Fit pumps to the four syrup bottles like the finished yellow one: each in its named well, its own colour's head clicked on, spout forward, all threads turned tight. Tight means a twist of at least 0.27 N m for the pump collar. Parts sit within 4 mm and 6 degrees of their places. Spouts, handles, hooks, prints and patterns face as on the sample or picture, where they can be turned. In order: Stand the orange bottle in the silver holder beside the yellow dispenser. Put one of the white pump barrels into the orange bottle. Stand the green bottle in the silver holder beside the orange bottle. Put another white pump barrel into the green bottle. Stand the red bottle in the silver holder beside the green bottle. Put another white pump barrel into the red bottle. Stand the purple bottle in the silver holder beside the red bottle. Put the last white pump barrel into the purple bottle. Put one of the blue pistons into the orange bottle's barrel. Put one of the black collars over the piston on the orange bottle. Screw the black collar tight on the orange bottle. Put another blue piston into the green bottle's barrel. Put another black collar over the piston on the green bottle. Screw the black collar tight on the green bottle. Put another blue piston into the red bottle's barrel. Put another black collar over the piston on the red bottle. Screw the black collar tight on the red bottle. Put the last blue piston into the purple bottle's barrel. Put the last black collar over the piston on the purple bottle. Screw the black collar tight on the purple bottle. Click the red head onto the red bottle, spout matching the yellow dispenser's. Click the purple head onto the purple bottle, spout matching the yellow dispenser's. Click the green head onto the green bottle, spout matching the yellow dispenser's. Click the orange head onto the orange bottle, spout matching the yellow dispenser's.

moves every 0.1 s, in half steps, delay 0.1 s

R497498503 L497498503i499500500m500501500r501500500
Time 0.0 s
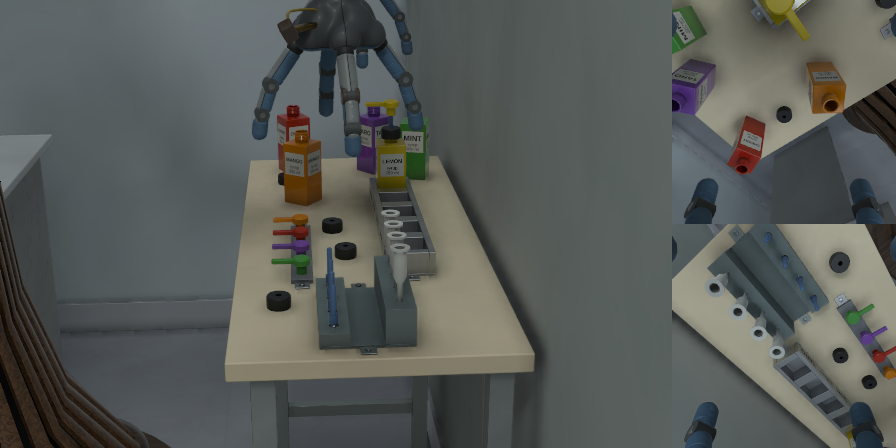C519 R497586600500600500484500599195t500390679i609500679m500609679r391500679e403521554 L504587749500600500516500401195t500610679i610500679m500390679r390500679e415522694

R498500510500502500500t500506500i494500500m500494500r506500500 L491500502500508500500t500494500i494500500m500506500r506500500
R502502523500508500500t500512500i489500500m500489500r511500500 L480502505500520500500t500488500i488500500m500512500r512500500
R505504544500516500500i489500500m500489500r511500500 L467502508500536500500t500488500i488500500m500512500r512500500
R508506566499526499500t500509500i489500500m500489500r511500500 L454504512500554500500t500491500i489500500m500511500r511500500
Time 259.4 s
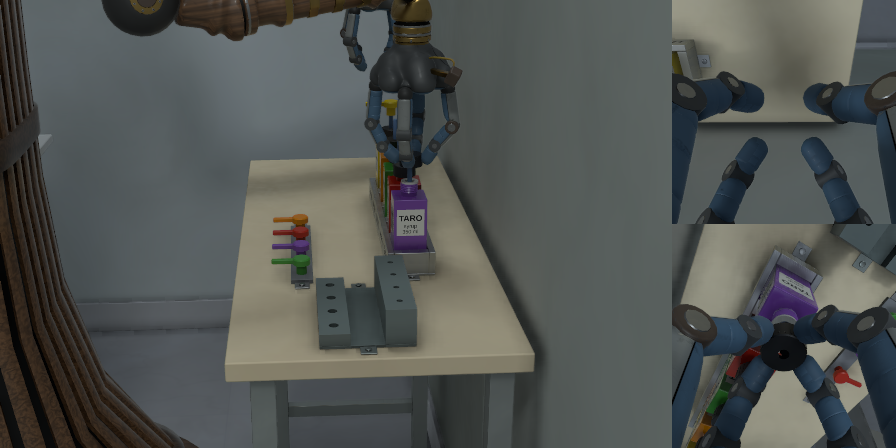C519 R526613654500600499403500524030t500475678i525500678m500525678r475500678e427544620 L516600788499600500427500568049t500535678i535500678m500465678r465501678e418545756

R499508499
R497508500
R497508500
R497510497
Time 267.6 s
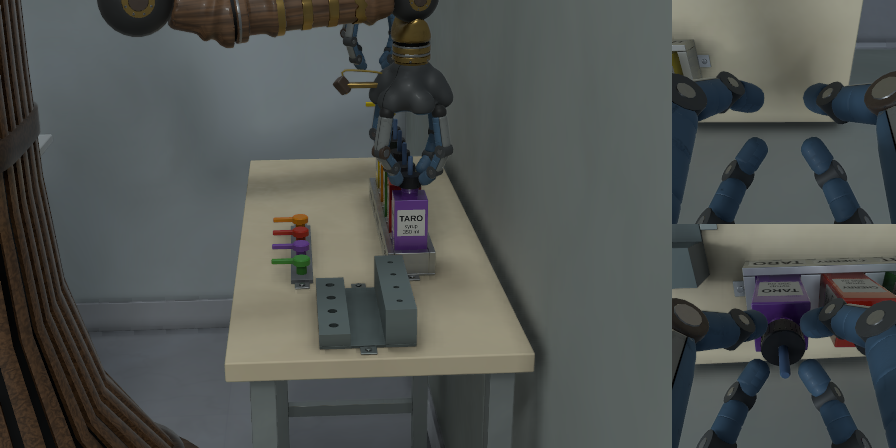C519 R525619654500600505563496578044t500468679i532500679m500531678r468500679e424545625 L516600788499600500427500568049t500535678i535500678m500465678r465501678e418544756

R496498498500406494500
R497500500500406494500
R499500499500404494500
R499498499500404494500
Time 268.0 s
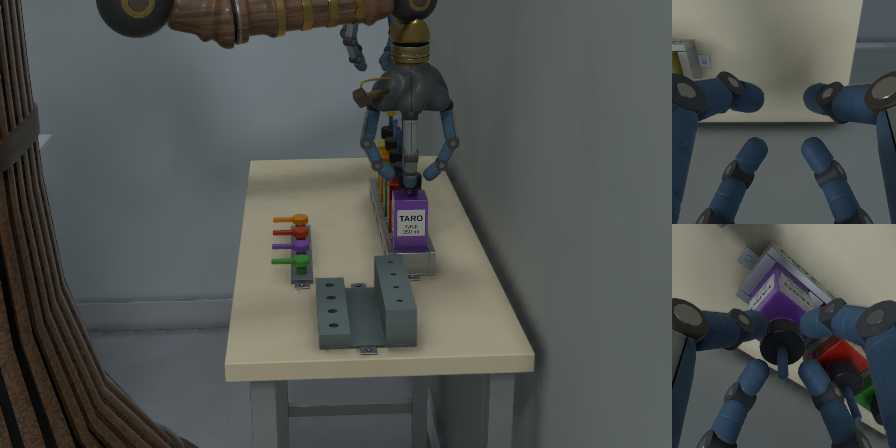C519 R525620654500600505495495600044t500468679i532500679m500531678r468500679e424545623 L516600788499600500427500569049t500535678i535500678m500465678r465501678e418545756

R497500497499406496500
R496504498499406496500
R496508498502406496500
R497510500502406496500
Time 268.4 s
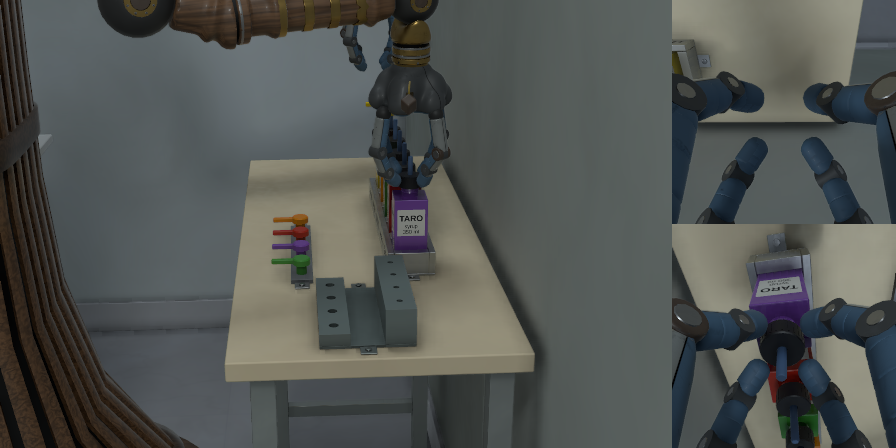C519 R525620654500600505430496571044t500468679i532500679m500531678r468500679e425545622 L516600788499600500427500568049t500535678i535500678m500465678r465501678e418544756

R499508499500418494500
R499504499502454496500
R497500497501486499500
hold
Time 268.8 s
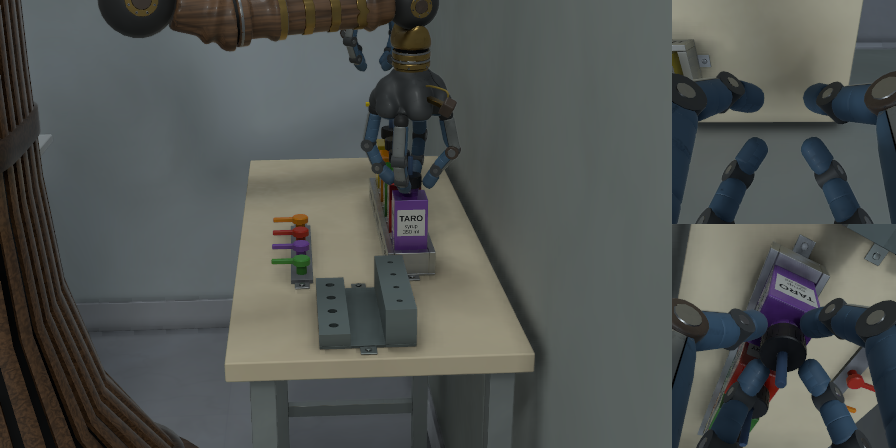C519 R525622654500600506405498531044t500468679i532500679m500531678r468500679e425545620 L516600788499600500427500569049t500535678i535500678m500465678r465501678e418545756

hold
Rt500504500i496500500m500497500r504500500
Rt500505500i495500500m500496500r505500500
Rt500505500r505500500
Rt500505500i495500500m500496500r505500500
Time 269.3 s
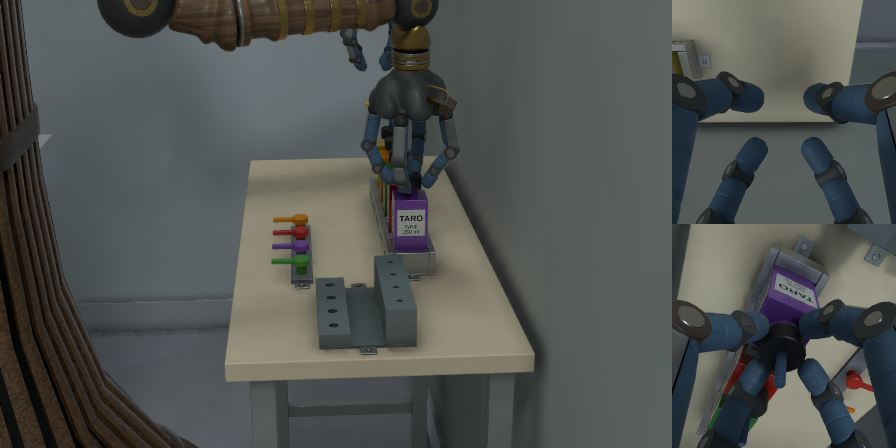C519 R525622654500600506405498531038t500472679i528500679m500529678r472500679e425545620 L516600788499600500427500569049t500535678i535500678m500465678r465501678e418545756

Rt500499500i495500500m500496500r505500500
Ri495500500m500496501r501500500
Rt500502499i498500499m500499500r503500499
Rt500508497i491500495m500493496r509500495
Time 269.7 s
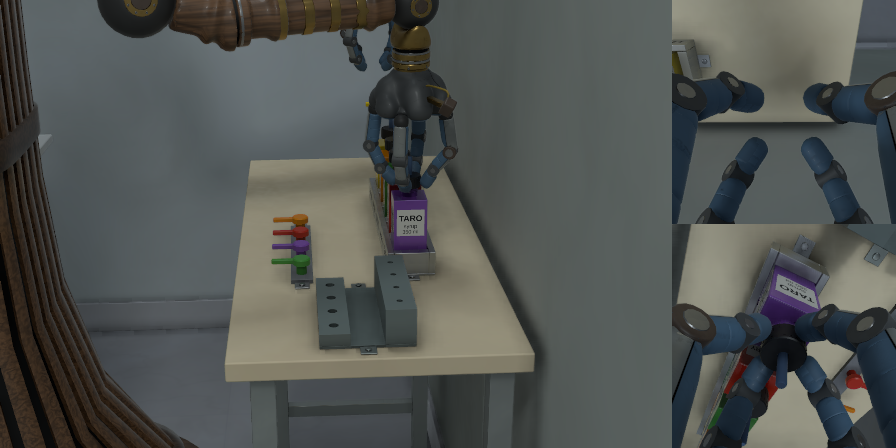C519 R525622654500600506405498531035t500472679i526499680m500526679r473500680e425545620 L516600788499600500427500569049t500535678i535500678m500465678r465501678e418544756

Rt500513495i485501492m500487493r516500492
Ri484501491m500486492r518500491
R497498500500512500500t500511495i484500492m500486493
R497498500500548503500
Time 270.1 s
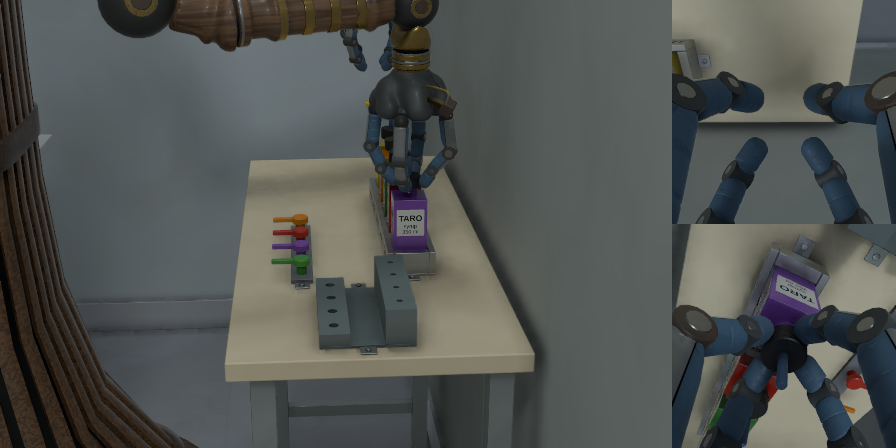C519 R525622654500600506405498532031t500475679i525500679m500525678r475501679e425545620 L516600788499600500427500569049t500535678i535500678m500465678r465501678e418545756

R497498500500580506500t500511495i483500492m499485493
R499498499500594506500t500512494i482501491m499484492r518499491
R497498497500596506500
R496498498500596506500m499483491
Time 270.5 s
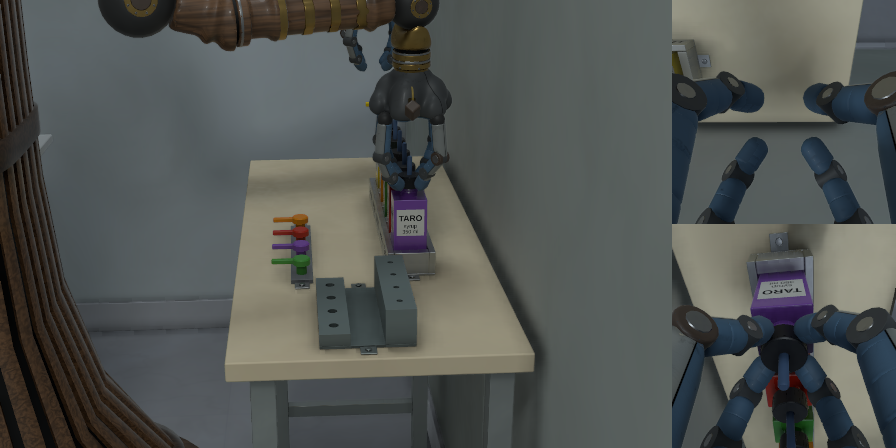C519 R525622654500600505440496580030t500475678i525500679m501525678r475501679e425545621 L516600788499600500427500569049t500535678i535500678m500465678r465501678e418545756

R497498500500596506500
R499498499500596506500
R497498500500596506500
R496498498500596506500
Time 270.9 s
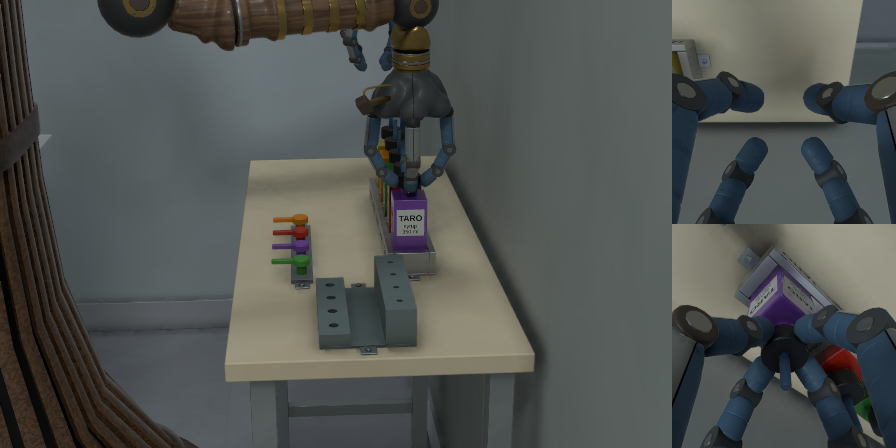C519 R525622654500600505509495599030t500475678i525500679m501525678r475501679e424545623 L516600788499600500427500569049t500535678i535500678m500465678r465501678e418545756

R496498498501596504500
R499498499501596504500
R499498499501596507500
R497498500501594507500
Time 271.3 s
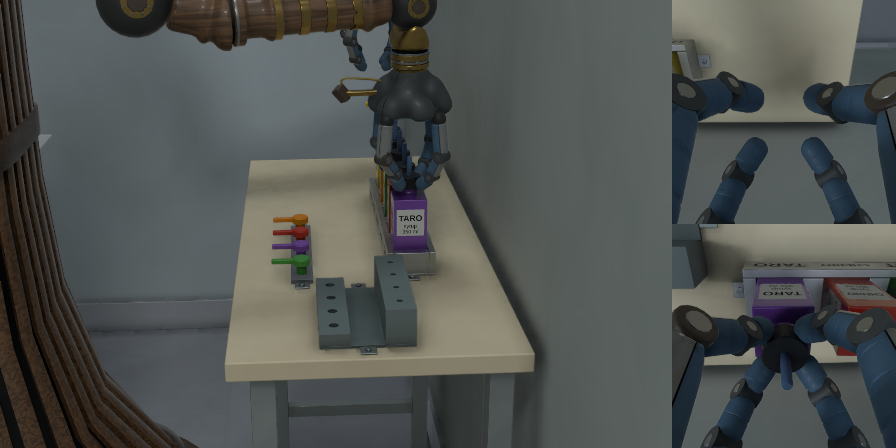C519 R525622654500600505574497568030t500475678i525500679m501525678r475501678e423545625 L516600788499600500427500568049t500535678i535500678m500465678r465501678e418545756

R499498499501594504500i481502489m498483491
R499498499501596504500
R496498498501596504500
R497498500503596506500
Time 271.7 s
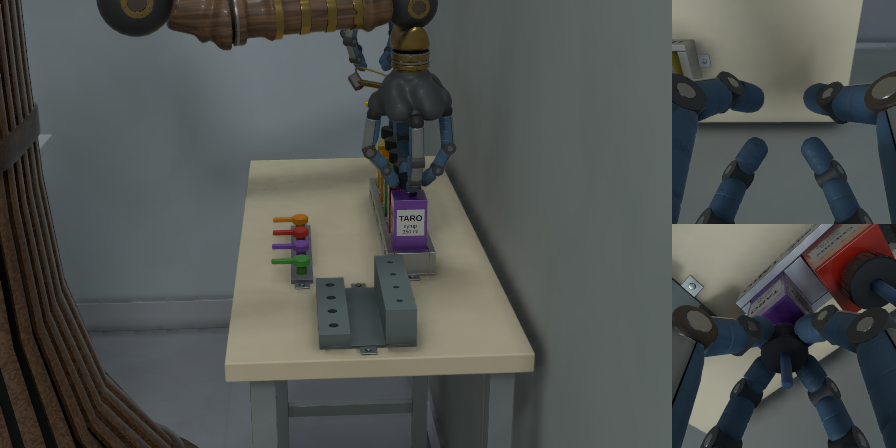C519 R525622654500600505600500501030t500475678i525500679m501525678r476501678e423545626 L516600788499600500427500569049t500535678i535500678m500465678r465501678e418545756

R499498499503596506500i481502490m497485492r517497492
R499498499501596504500
R499498499501596504500
R499498499501596504500
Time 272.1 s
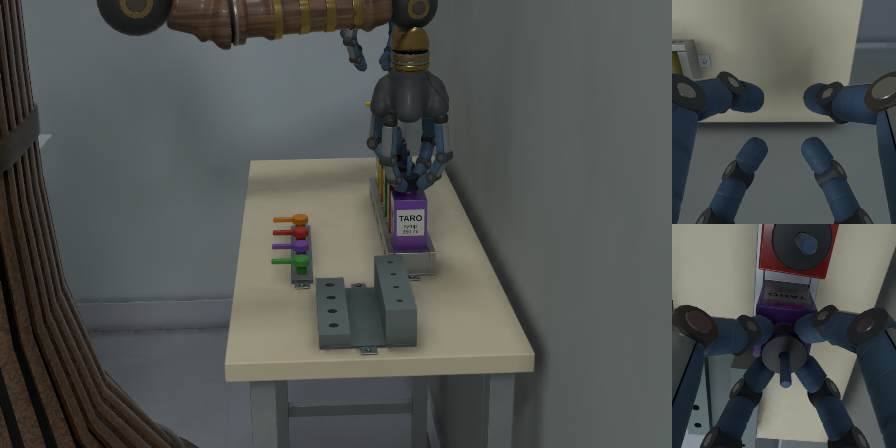C519 R525622654500600505569503427030t500475679i525500679m501525678r475501678e423545628 L516600788499600500427500569049t500535678i535500678m500465678r465501678e418545756

R497498500501596504500
R497498500501596504500
R497498500501596504500
R497498497501596504500
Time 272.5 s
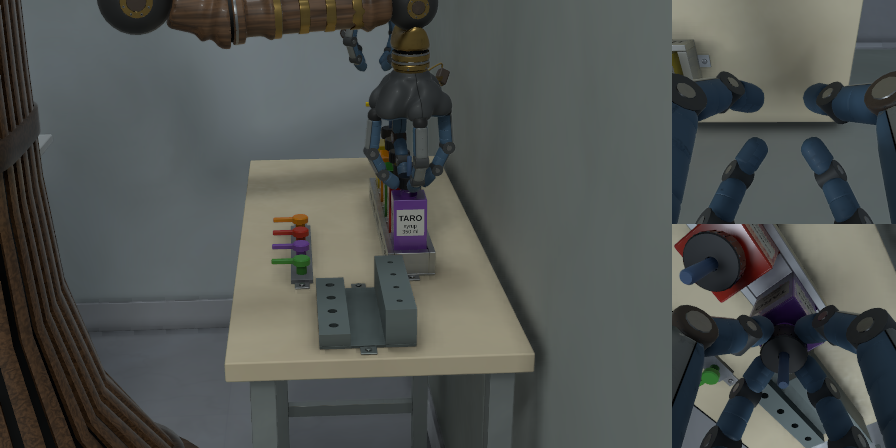C519 R525623654500600505502505400030t500475679i525500679m500525678r475501679e423545630 L516600788499600500427500569049t500535678i535500678m500465678r465501678e418545756

R499498499501594504500
R499498499501594504500
R497498500501596504500
R497498500500572503500
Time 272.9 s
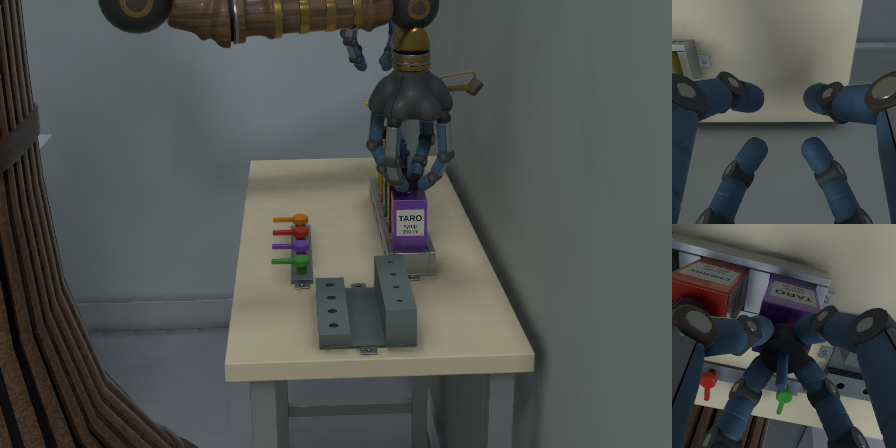C519 R525623654499600505442504418030t500475679i525500679m500525678r475500679e423545631 L516600788499600500427500569049t500535678i535500678m500465678r465501678e418545756

R497498500501530501500t501513493m499485493r518499491
R497498497501506499500
hold
hold
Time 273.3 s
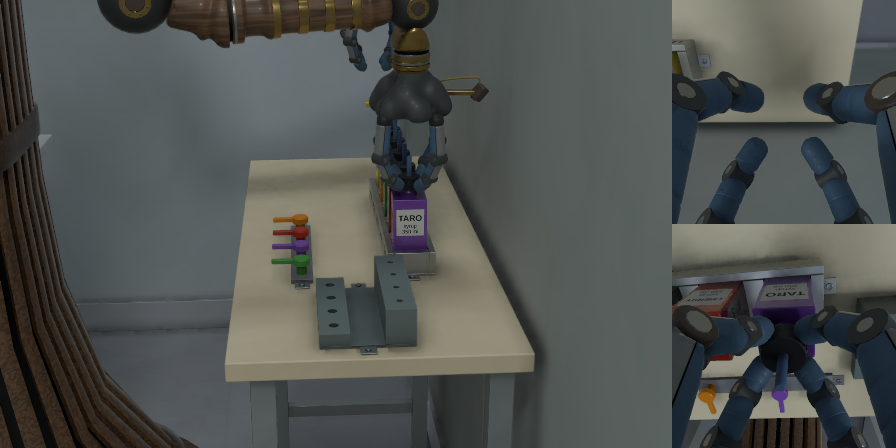C519 R525623654500600505425503434030t500475679i525500679m500525678r475500679e422545632 L516600788499600500427500568049t500535678i535500678m500465678r465501678e418545756

Rt500508496i489501495m500491496r511500495
R497496500t500501499i498500499m500498499r502500499
Rt500499500i501500500m500501500r499500500
R499494499t500498500i501500500m500501500r499500500
R499494499t500498500i502500500m500502500r498500500
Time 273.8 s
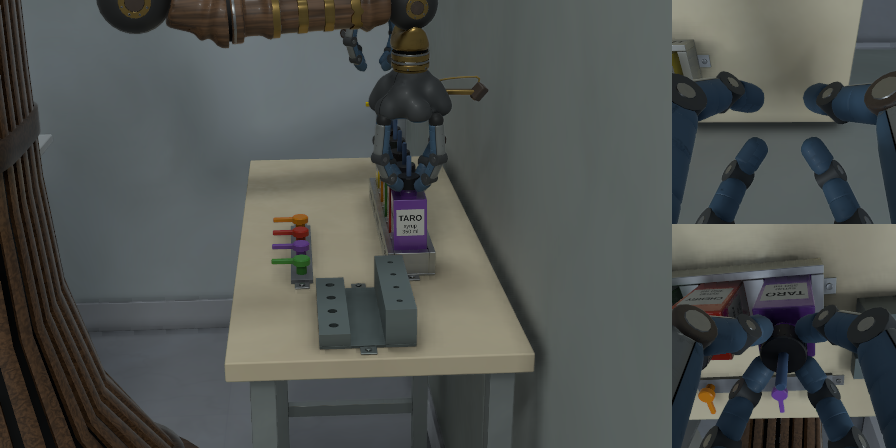C519 R525622654500600505425503434033t500474679i526500679m500526678r474501679e422545632 L516600788499600500427500568049t500535678i535500678m500465678r465501678e418545756

R499494499500494500500t500498499i502500499m500502499r498500499
R497492497501460499500t500496500i505500499m500505500r495500500
R497492497502424496500i505500499m500504501r496499500
R497494497500408494500i503500500
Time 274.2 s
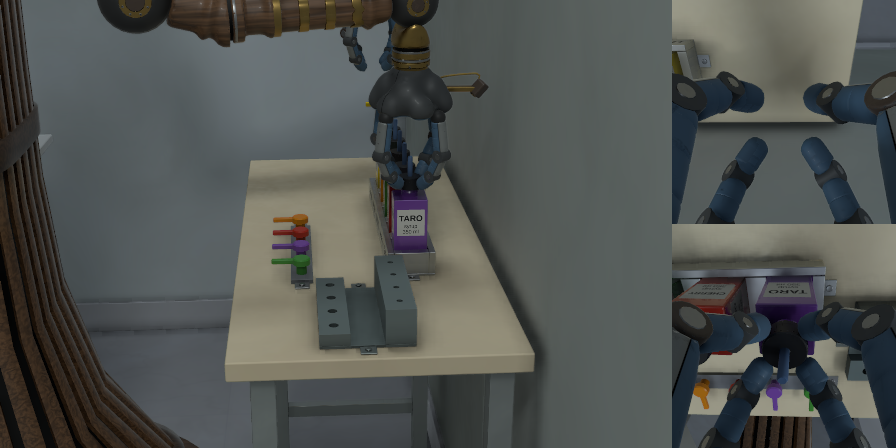C519 R525621654500600505435504425038t500471678i529500679m500529678r471501679e422545632 L516600788499600500427500568049t500535678i535500678m500465678r465501678e418544756

R499494499500404494500
R499492499500404494500t500499500
R499494499500406494500
R497498497500406494500
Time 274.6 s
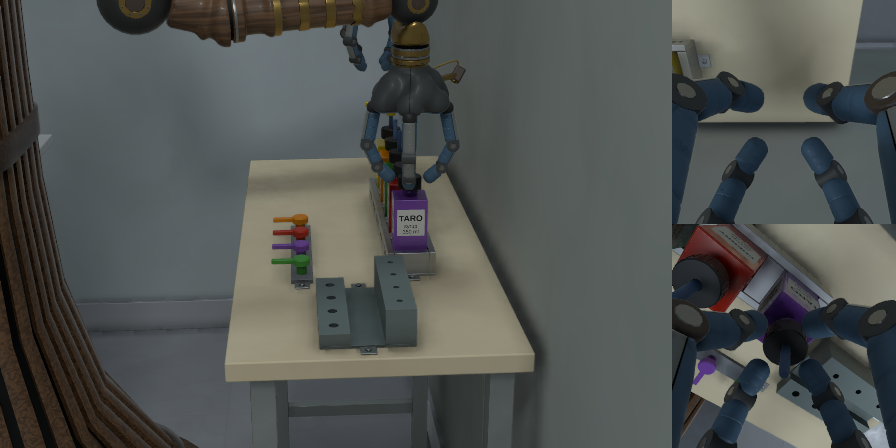C519 R525620654500600505501505400044t500468679i532500679m500532679r468500679e422545630 L516600788499600500427500568049t500535678i535500678m500465678r465501678e418544756

R497500497500406494500
R499498499500406494500
R499498499499406496500
R499498499499404496500
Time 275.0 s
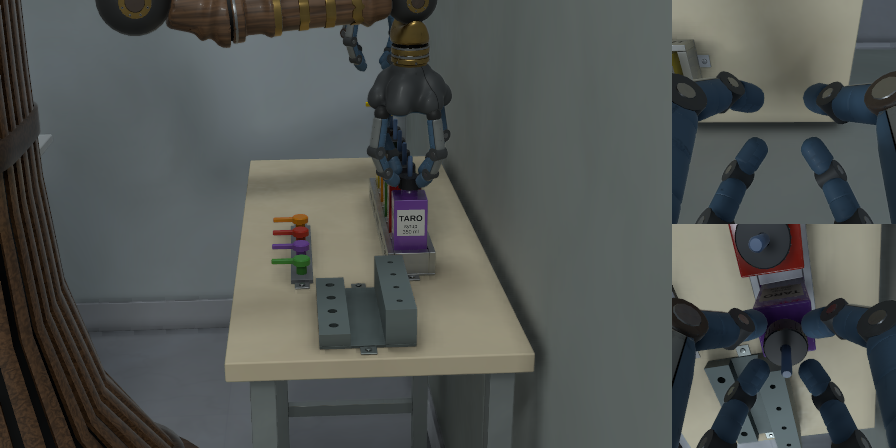C519 R525620654500600505573503432044t500468679i532500679m500532679r468500679e423545628 L516600788499600500427500569049t500535678i535500678m500465678r465501678e418544756

R497498497502404496500
R497498497502406496500
R499498499500406494500
R497498500500406494500
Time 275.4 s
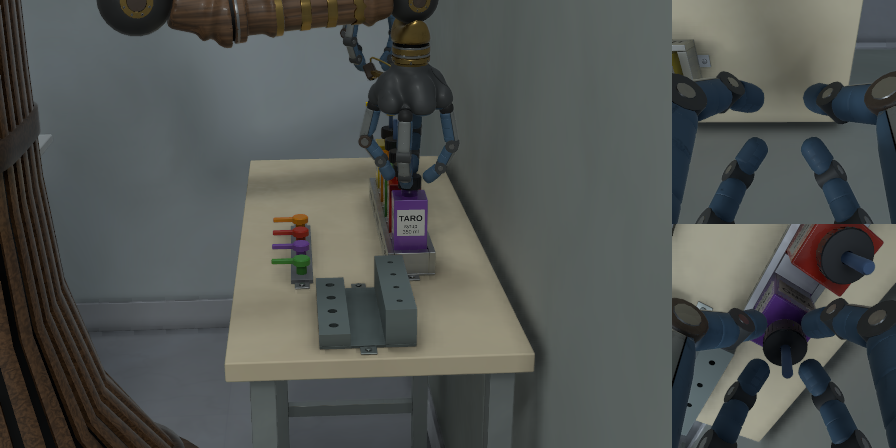C519 R525620654500600505599501489044t500468679i532500679m500532679r468500679e423545627 L516600788499600500427500569049t500535678i535500678m500465678r465501678e418544756

R497498497500406494500
R497498500500406494500
R499498499500406494500
R499498499500404494500
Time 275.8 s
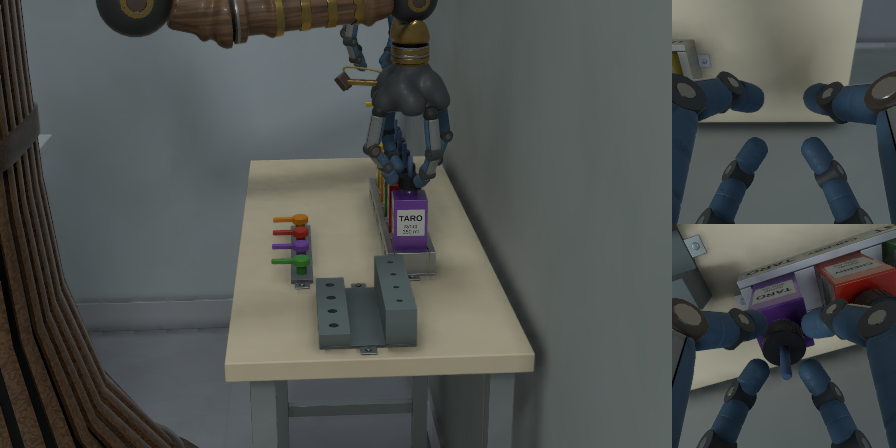C519 R525620654500600505582497558044t500468679i532500679m500532679r468500679e423545625 L516600788499600500427500569049t500535678i535500678m500465678r465501678e418545756

R497498497500404494500
R499500499499406496500
R499500499499406496500
R497498497500406494500
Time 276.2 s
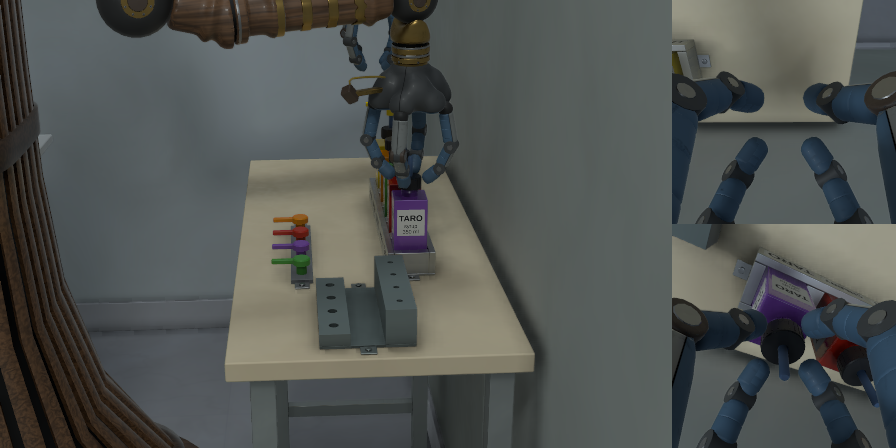C519 R525620654500600505522495597044t500468679i532500679m500532679r468500679e424545624 L516600788499600500427500569049t500535678i535500678m500465678r465501678e418545756

R496498498500406494500
R496500498500406494500
R497502500500404494500
R499506499500404494500
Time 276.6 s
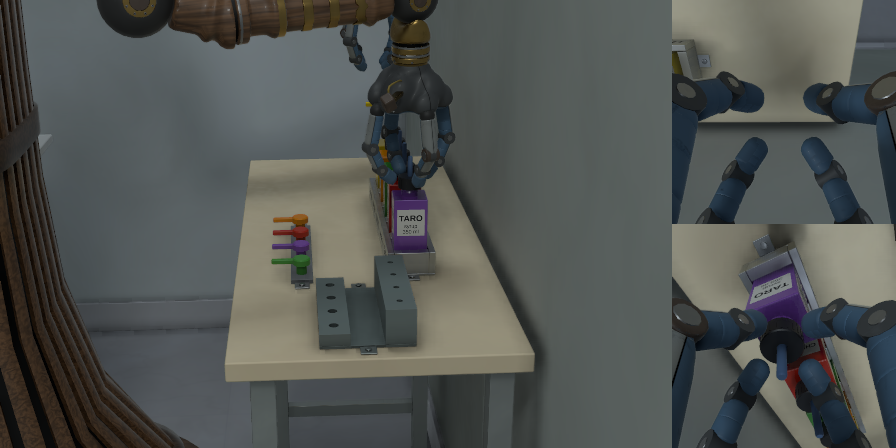C519 R525620654500600505452496588044t500468679i532500679m500532679r468500679e424545622 L516600788499600500427500569049t500535678i535500678m500465678r465501678e418544756

R499510499502406496500
R499510499502418496500
R497504497500454497500
hold
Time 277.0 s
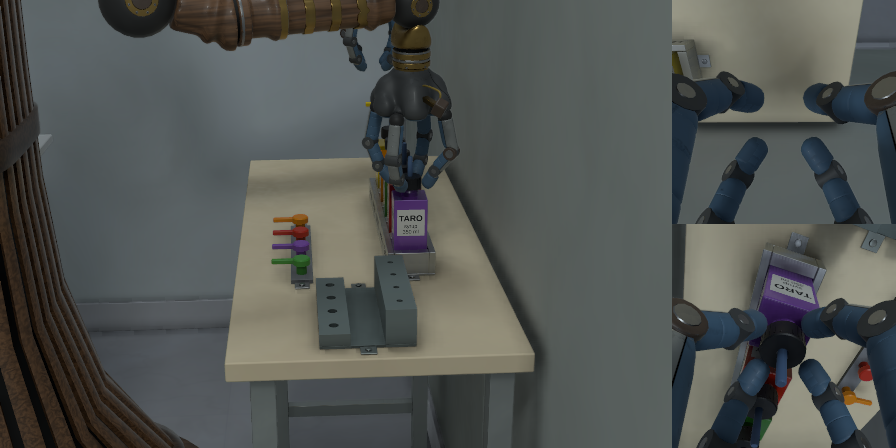C519 R525622654499600505407498537044t500468679i532500679m500532679r468500679e425545620 L516600788499600500427500568049t500535678i535500678m500465678r465501678e418545756

hold
Rt500501500i499500500m500499500r502500500
Rt500505500i495500500m500495500r506500500
hold
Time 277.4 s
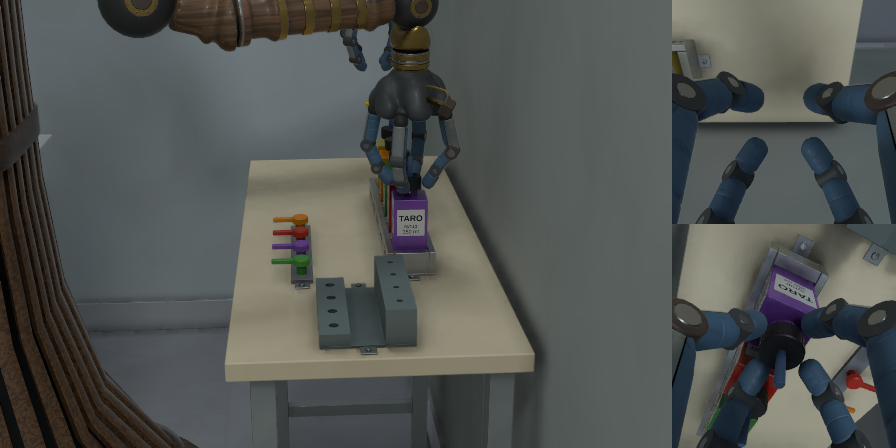C519 R525622654500600505405498531044t500468679i532500679m500531679r469500679e425545620 L516600788499600500427500568049t500535678i535500678m500465678r465501678e418545756

Rt500505500i495500500m500495500r506500500
Rt500501500i495500500m500494500r506500499
Ri495500500m500495500r501500499
Rt500499500i498500500m500494500
